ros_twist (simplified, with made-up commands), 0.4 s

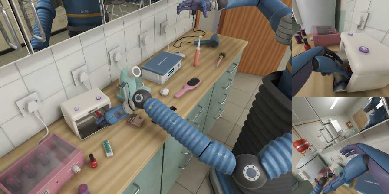R 496 -396 1264, 54 83 -15, 84 -52 14, 116, tips 15 -27 139, 23 111 142, 6 111 142, -11 111 137. L 991 -88 895, 53 -52 -67, -70 -71 0, 26, tips 16 -13 144, 15 -73 142, 6 -35 78, -9 -32 70. Camera 871 636 1608, -10 -76 -64, -99 14 -1

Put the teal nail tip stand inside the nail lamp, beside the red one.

right_twist: {linear: {x: 0.000, y: 0.001, z: 0.000}, angular: {x: 0.00, y: 0.00, z: 0.00}}
right_gripper: {position: 0.116}
right_thumb: {thumb_x: 0.000, thumb_y: 0.000, thumb_z: 0.000}
right_index: {index_x: 0.000, index_y: 0.000, index_z: 0.000}
right_middle: {middle_x: 0.000, middle_y: 0.000, middle_z: 0.000}
right_ring: {ring_x: 0.000, ring_y: 0.000, ring_z: 0.000}
left_twist: {linear: {x: -0.081, y: 0.183, z: 0.083}, angular: {x: 0.01, y: 0.02, z: -0.04}}
left_gripper: {position: 0.027}
left_thumb: {thumb_x: 0.000, thumb_y: 0.015, thumb_z: -0.003}
left_index: {index_x: 0.001, index_y: -0.008, index_z: 0.003}
left_middle: {middle_x: -0.001, middle_y: -0.002, middle_z: 0.005}
left_ring: {ring_x: 0.000, ring_y: 0.001, ring_z: 0.006}
